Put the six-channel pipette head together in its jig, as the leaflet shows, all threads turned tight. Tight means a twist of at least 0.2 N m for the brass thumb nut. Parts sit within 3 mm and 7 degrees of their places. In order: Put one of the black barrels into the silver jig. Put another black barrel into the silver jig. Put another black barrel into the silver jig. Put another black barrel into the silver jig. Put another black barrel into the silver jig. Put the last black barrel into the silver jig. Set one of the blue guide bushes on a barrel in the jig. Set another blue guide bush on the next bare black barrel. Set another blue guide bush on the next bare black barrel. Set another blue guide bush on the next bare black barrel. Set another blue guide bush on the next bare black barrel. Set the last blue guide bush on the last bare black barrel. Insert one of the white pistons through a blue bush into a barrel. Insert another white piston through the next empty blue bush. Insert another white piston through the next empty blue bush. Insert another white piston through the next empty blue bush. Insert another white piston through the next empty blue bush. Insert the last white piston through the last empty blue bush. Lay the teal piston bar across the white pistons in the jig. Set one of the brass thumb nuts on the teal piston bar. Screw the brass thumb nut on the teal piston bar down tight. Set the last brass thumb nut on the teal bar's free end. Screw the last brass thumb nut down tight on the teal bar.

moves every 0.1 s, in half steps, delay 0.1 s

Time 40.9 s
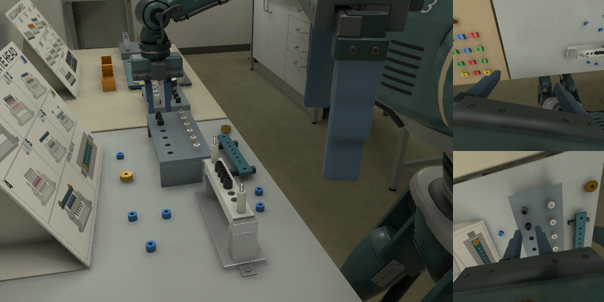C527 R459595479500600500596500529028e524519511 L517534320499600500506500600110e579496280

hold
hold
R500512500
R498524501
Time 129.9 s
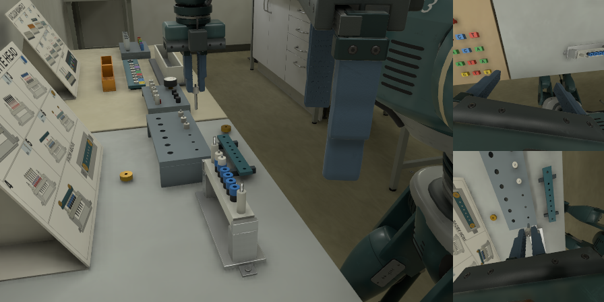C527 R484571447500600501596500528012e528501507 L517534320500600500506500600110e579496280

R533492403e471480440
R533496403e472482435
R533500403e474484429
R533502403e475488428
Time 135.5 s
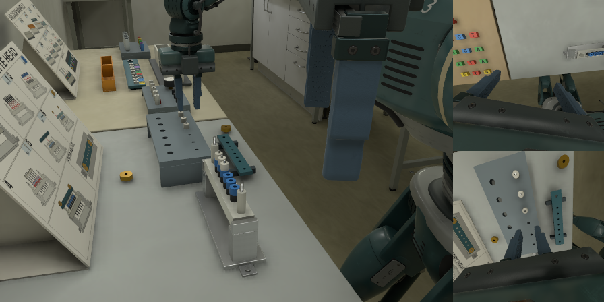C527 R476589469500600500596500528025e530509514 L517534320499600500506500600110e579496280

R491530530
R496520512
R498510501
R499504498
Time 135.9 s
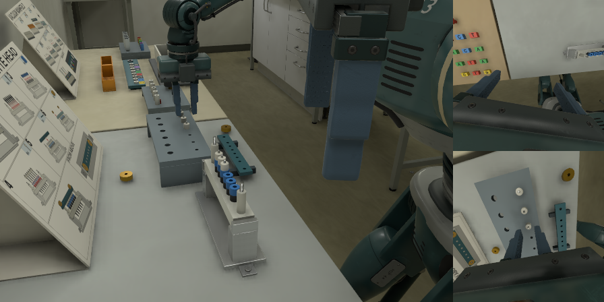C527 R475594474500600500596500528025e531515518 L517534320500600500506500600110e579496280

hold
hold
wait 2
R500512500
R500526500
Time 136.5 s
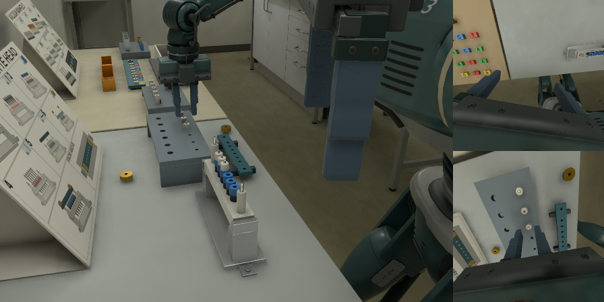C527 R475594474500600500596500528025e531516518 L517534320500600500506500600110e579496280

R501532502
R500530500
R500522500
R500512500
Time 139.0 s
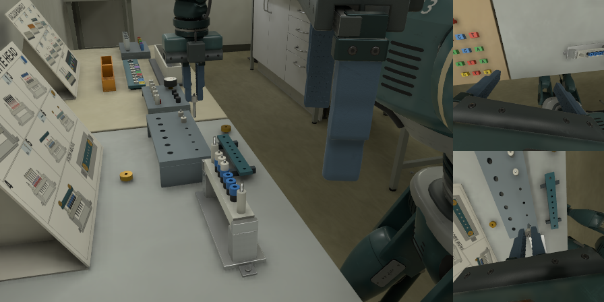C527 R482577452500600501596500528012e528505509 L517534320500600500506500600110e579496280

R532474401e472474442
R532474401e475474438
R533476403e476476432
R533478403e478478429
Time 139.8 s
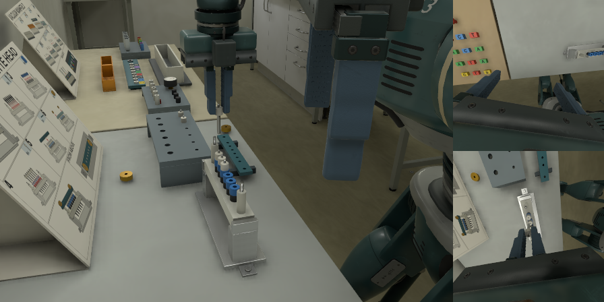C527 R496568411500600501596500528012e517495480 L517534320500600500506500600110e579496280

R515540457e485514458
R505544482e487516480
R500534496
R499518498
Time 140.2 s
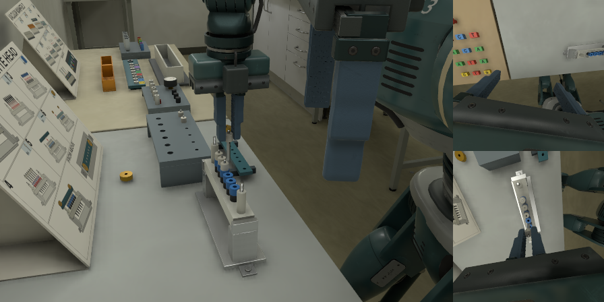C527 R500576400500600500596500528012e514497470 L517534320500600500506500600110e579496280

hold
R501502502
hold
hold
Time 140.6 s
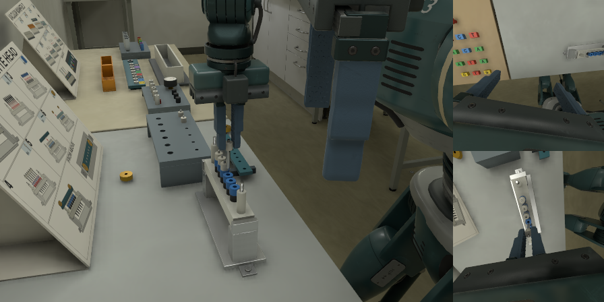C527 R500578400500600500596500528012e514498470 L517534320500600500506500600110e579496280

hold
R498506501
R498512501
R498514501
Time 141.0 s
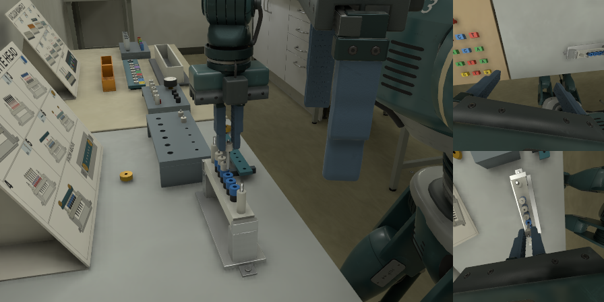C527 R500579400500600500596500528012e513498470 L517534320500600500506500600110e579496280

R500510500
R500508500
R501510502
R501516502
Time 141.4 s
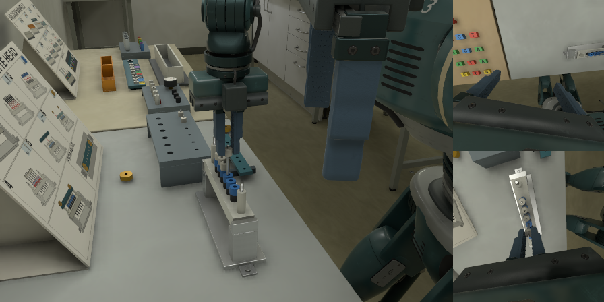C527 R499581400500600500596500528012e513500470 L517534320500600500506500600110e579496280

R500524500
R500528500
R500526500
R500522500
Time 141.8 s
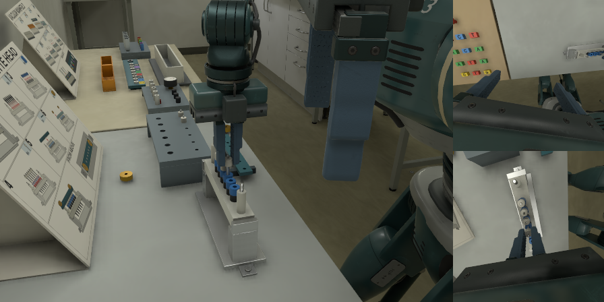C527 R500586401500600500596500528012e512502469 L517534320500600500506500600110e579496280

R500518500
R500514500
R500510500
hold
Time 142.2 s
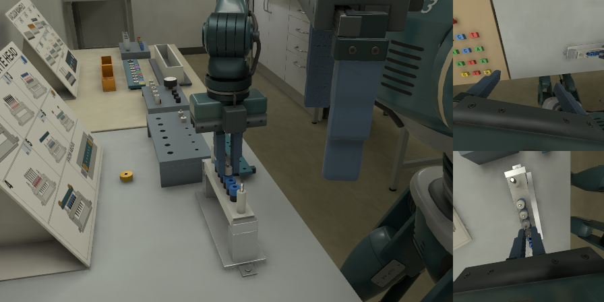C527 R500590401500600500596500528012e511504468 L517534320500600500506500600110e579496280

hold
R500502500500500500513
hold
hold
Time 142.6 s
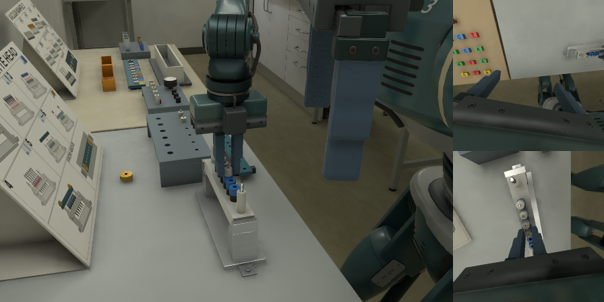C527 R500590401500600500596500528019e511504468 L517534320500600500506500600110e579496280

hold
R500496500
R500484500
R499470506
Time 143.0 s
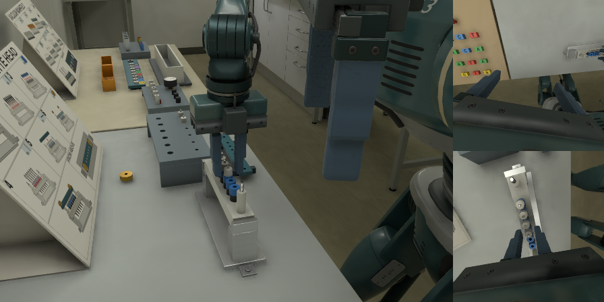C527 R500590401500600500596500528025e511504468 L517534320500600500506500600110e579496280

R491458527
R483456551
R475466573e521484567
R472482587e524492575
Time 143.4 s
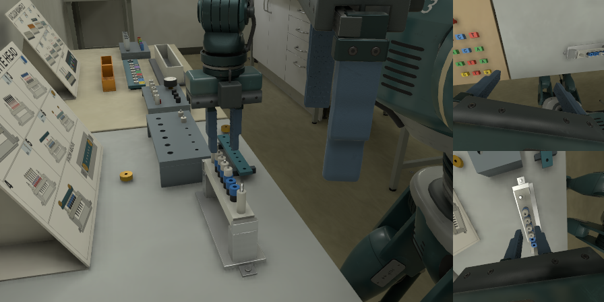C527 R497581408500600500596500528025e513501475 L517534320500600500506500600110e579496280

R469496593e525502577
R467504597
R468508599
R467512601
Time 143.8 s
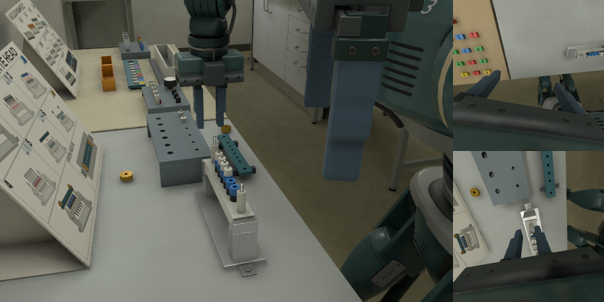C527 R490580428500600500596500528025e519501492 L517534320499600500506500600110e579496280

R466512600
R466512600e532516558
R468512599e532516551
R468514599e530520547
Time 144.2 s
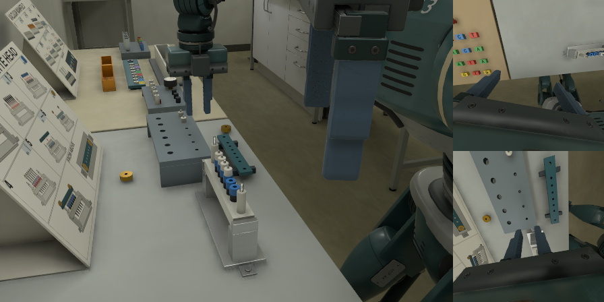C527 R483583450500600500596500528025e525505506 L517534320500600500506500600110e579496280

R468516599e530520543
R468518594
R470522590
R473526584
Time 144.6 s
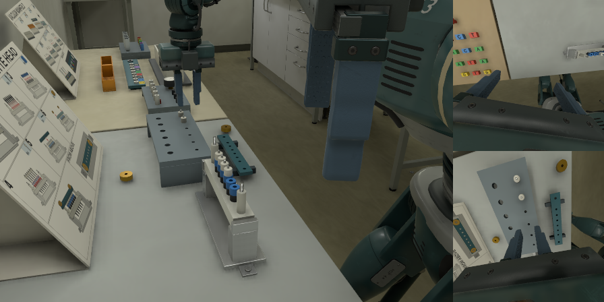C527 R476586470500600500596500528025e532510516 L517534320500600500506500600110e579496280

R480532565
R485534543e505534516
R491526520
R497516507
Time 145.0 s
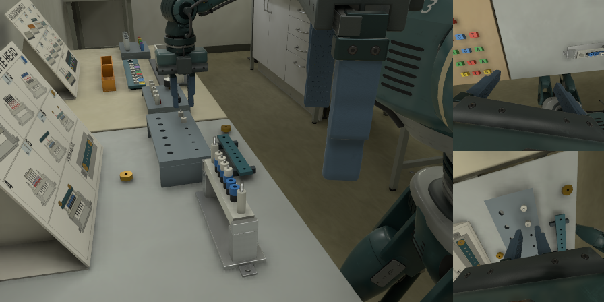C527 R472593483500600500596500528025e534516520 L517534320499600500506500600110e579496280

R500506500
hold
hold
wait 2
R499512498
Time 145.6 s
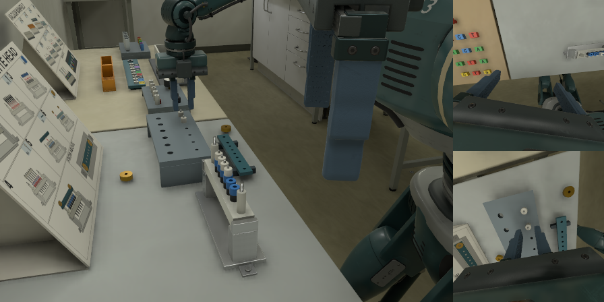C527 R472595483500600500596500528025e534518521 L517534320500600500506500600110e579496280

R499526498
R500532500
R500530500
R500522500
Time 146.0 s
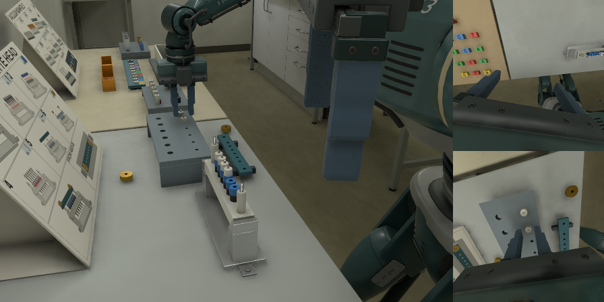C527 R472599483500600500596500528025e533520520 L517534320500600500506500600110e579496280

R500512500
R500504500
hold
hold
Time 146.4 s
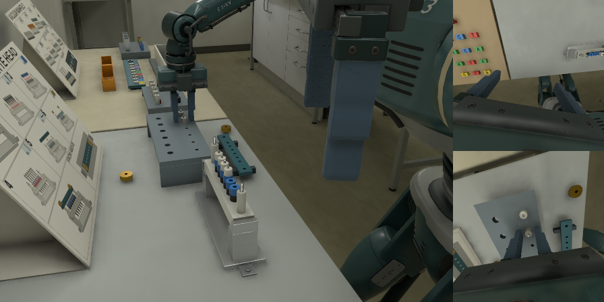C527 R472602483500600500596500528025e532521520 L517534320500600500506500600110e579496280

R500500500500500500474
hold
hold
hold
hold
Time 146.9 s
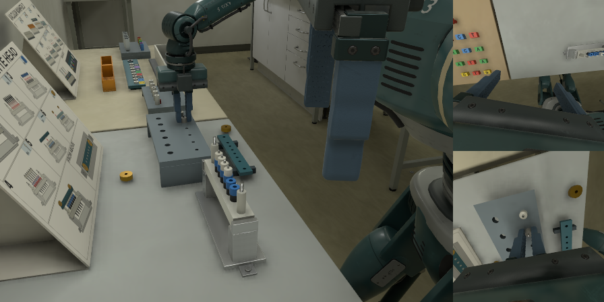C527 R472602483500600500596500528012e532521520 L517534320500600500506500600110e579496280

hold
R500492500
R500478500
R500456500
R502436499
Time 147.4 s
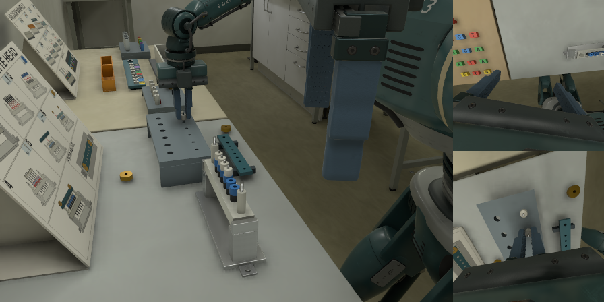C527 R472599483500600500596500528012e533520520 L517534320500600500506500600110e579496280

R504432488
R509440470
R516450447e496470486
R524460426e488466477
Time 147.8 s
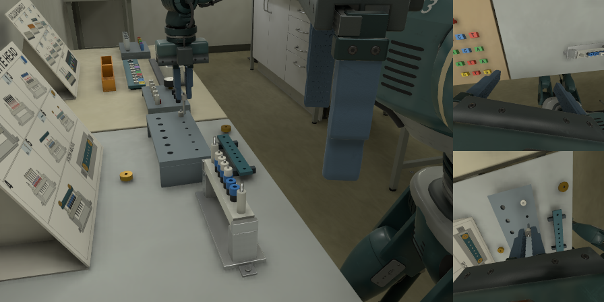C527 R473585479500600500596500528012e535515520 L517534320500600500506500600110e579496280

R529466412
R531470407499500498500
R530472402
R532476401
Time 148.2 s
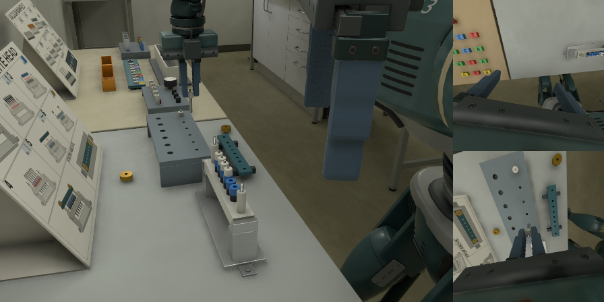C527 R480578460500600500596500528012e531509515 L517534320500600500506500600110e579496280

R534478400
R533476399e471470443
R533476399e471468436
R533476399e473470432
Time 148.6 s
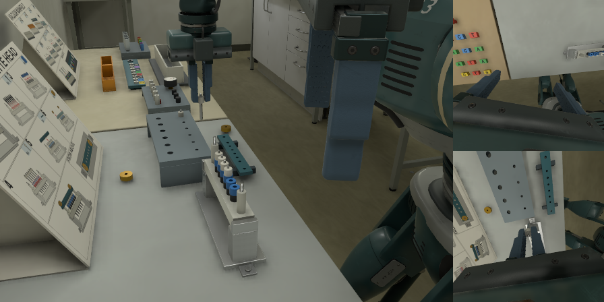C527 R487573438500600500596500528012e524503504 L517534320500600500506500600110e579496280

R532478401
R532480401
R532484401
R531490404
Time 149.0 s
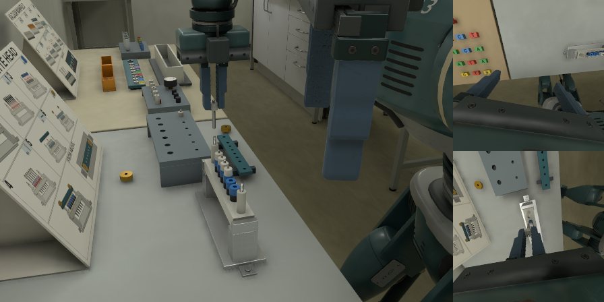C527 R494569417500600500596500528012e519498488 L517534320500600500506500600110e579496280

R529504408
R527522419e485498424
R519536440
R510544467
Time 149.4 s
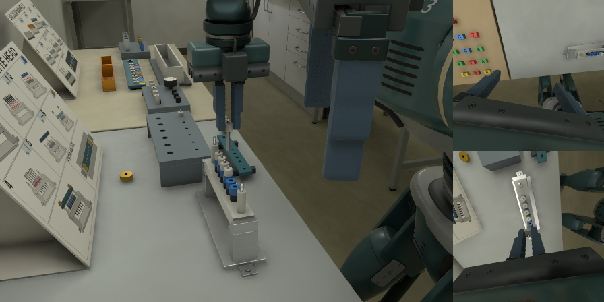C527 R500571398500600500596500528012e515497471 L517534320500600500506500600110e579496280

R504540491
R500526500
R498512501
R500504500
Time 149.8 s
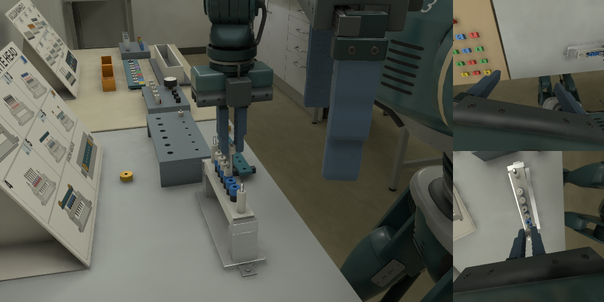C527 R501578396500600500596500528012e513499467 L517534320500600500506500600110e579496280

hold
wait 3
R500506500
R499512498
R499512498
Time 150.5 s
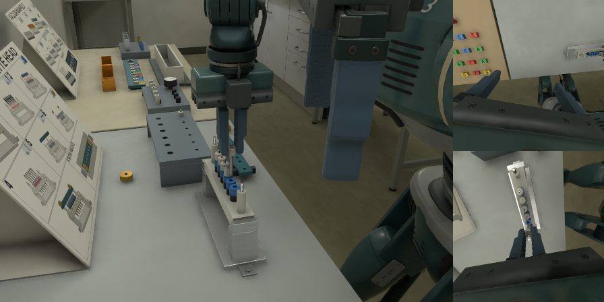C527 R501578396500600500596500528012e512500467 L517534320500600500506500600110e579496280

R500510500
R500510500
R500510500
R500516500
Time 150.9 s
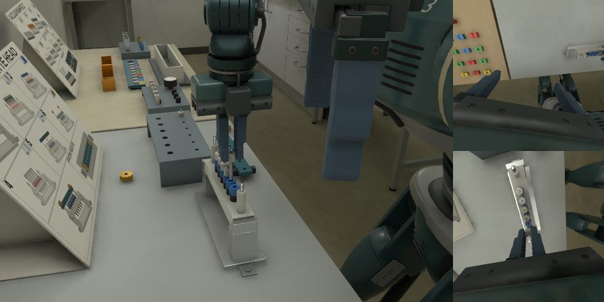C527 R501581396500600500596500528012e512501466 L517534320500600500506500600110e579496280

R500522500
R500526500
R500526500
R500522500
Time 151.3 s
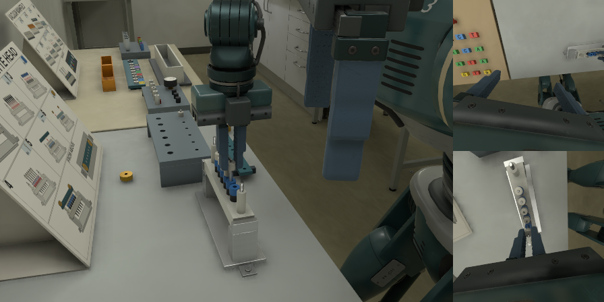C527 R501585396500600500596500528012e511503465 L517534320500600500506500600110e579496280

R498518501
R500514500
R500510500
hold
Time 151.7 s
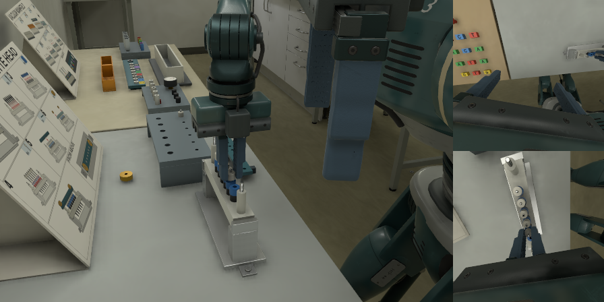C527 R501589396500600500596500528012e510505465 L517534320500600500506500600110e579496280

hold
hold
R500500500500500500513
hold
hold
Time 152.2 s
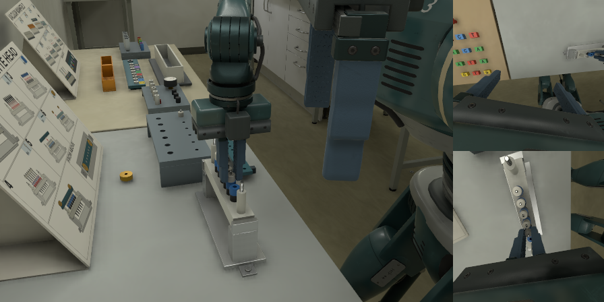C527 R501590396500600500596500528015e510506465 L517534320500600500506500600110e579496280

hold
R500492500
R499476503
R495462518
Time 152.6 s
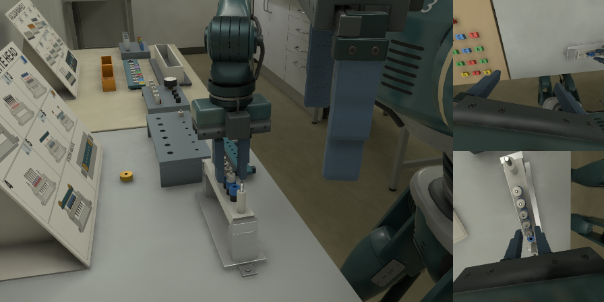C527 R501589396500600500596500528025e510505465 L517534320500600500506500600110e579496280

R488454541
R480460565
R473474584e521486574
R470490595
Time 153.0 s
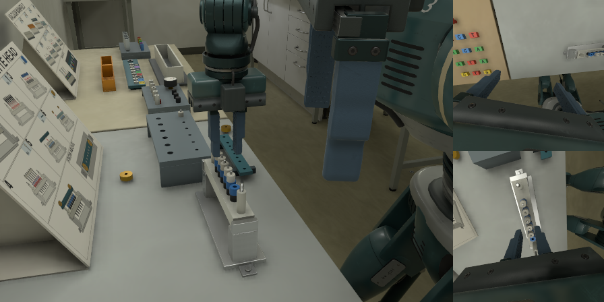C527 R498581404500600500596500528025e512501474 L517534320500600500506500600110e579496280

R468498599
R467506601
R466510603
R467512601e531516571
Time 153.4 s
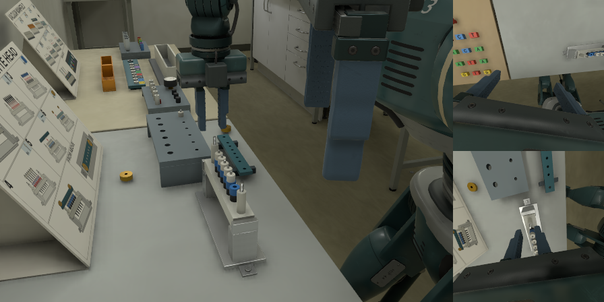C527 R491580425500600499596500528025e518502492 L517534320499600500506500600110e579496280

R467512601e534512564
R467510601
R467510604
R467512604
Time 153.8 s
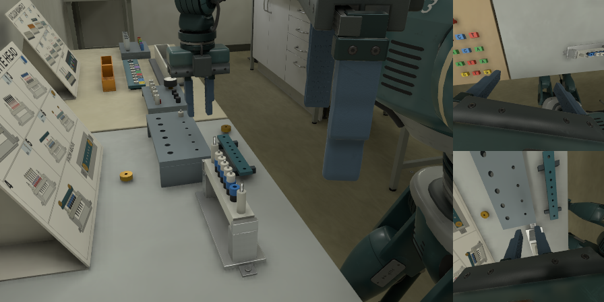C527 R484582446500600500596500528025e525506506 L517534320500600500506500600110e579496280

R467512601
R468512599e530516536
R468514599e527516530
R469518596e522520527
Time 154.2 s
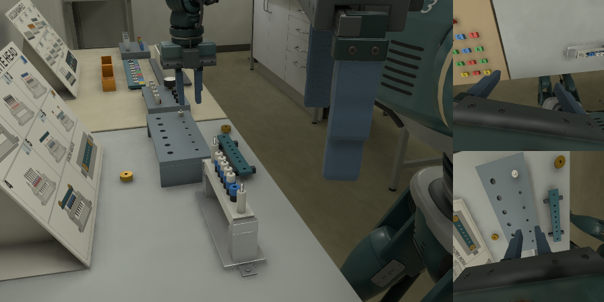C527 R477585468500600500596500528025e532511517 L517534320499600500506500600110e579496280

R471524592e516522521
R474530578e509520513
R481534555
R490530533
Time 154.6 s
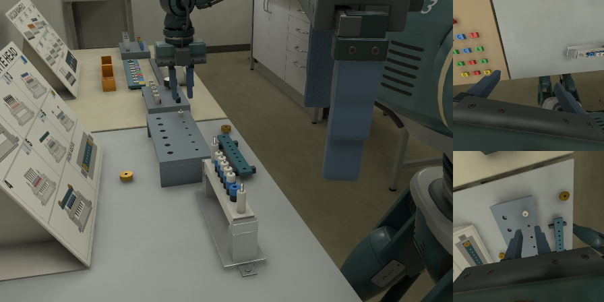C527 R471590488500600500596500528025e535516521 L517534320499600500506500600110e579496280

R496520512
R499512503
R499504498
hold
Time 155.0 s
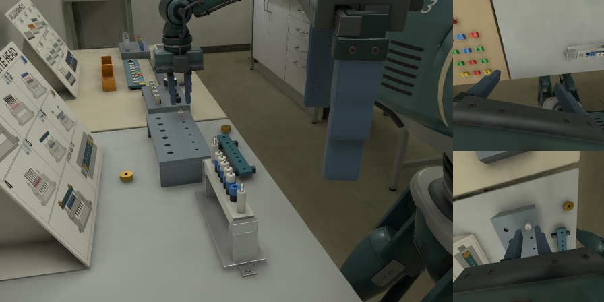C527 R469595492500600500596500528025e535518522 L517534320500600500506500600110e579496280

hold
hold
hold
R500512500
R498524501
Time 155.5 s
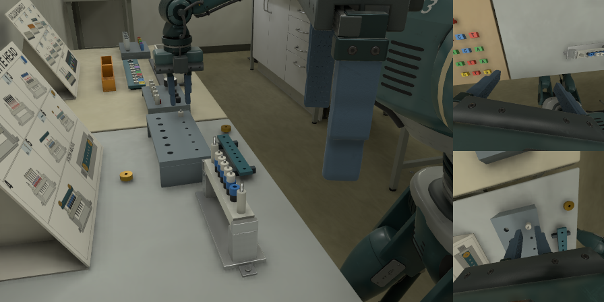C527 R469595492500600500596500528025e535518522 L517534320500600500506500600110e579496280

R498530501
R500530500
R500522500e500520504
R500512500e500520504
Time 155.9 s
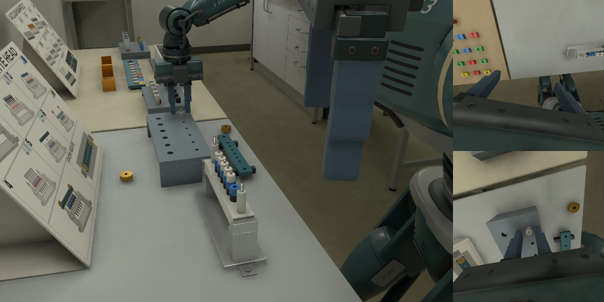C527 R469601492500600500596500528025e534520521 L517534320500600500506500600110e579496280

R500506500
hold
hold
hold
R500500500500500500474
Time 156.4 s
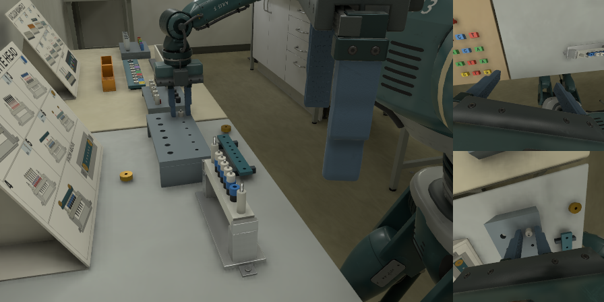C527 R469602492500600500596500528025e534523522 L517534320500600500506500600110e579496280

hold
hold
hold
hold
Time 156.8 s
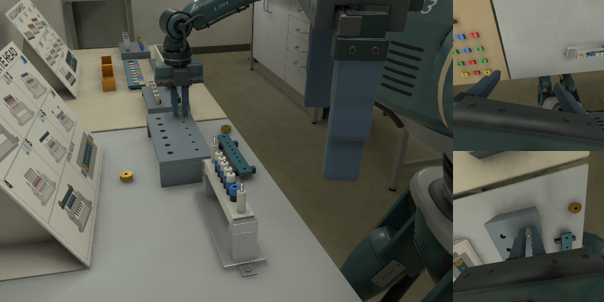C527 R469602492500600500596500528012e534523522 L517534320500600500506500600110e579496280

hold
R500490500
R500474500
R500454500
R502436499
R504432488
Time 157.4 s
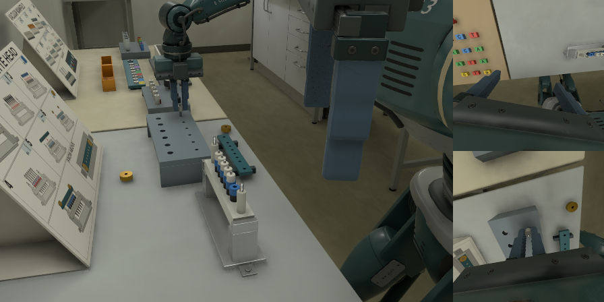C527 R469597492500600500596500528012e535521522 L517534320500600500506500600110e579496280

R512440466
R518452443
R524464423
R529470408e483472477
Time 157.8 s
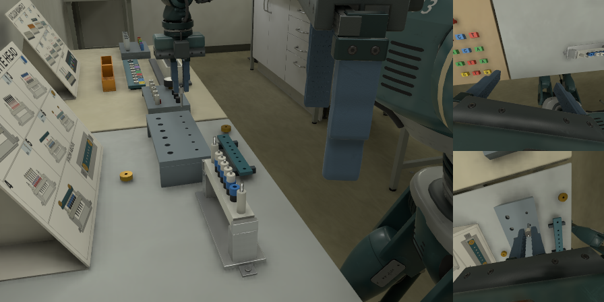C527 R471584485500600500596500528012e536516522 L517534320500600500506500600110e579496280

R531474404e480470472
R532476401e477470467
R533478399
R531478397
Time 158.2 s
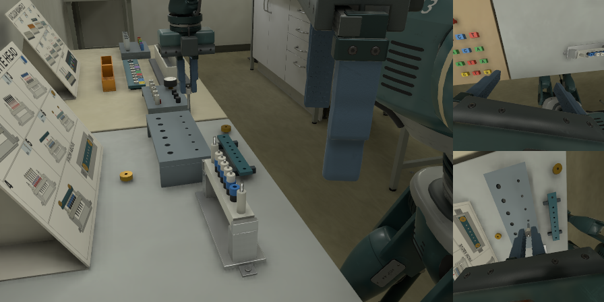C527 R478578465500600500596500528012e532510516 L517534320500600500506500600110e579496280

R533480396
R534480397
R534480397e468472439
R534480397e471470433
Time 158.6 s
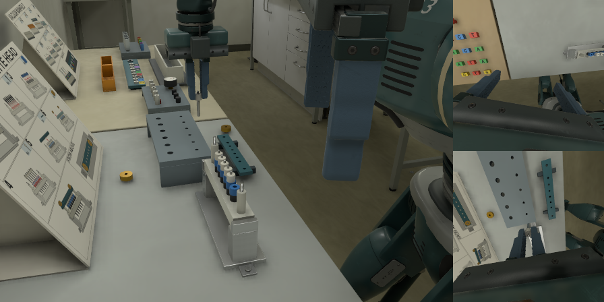C527 R485573443500600500596500528012e525505506 L517534320500600500506500600110e579496280

R533478396e473472427
R531480397
R533482399
R533486399
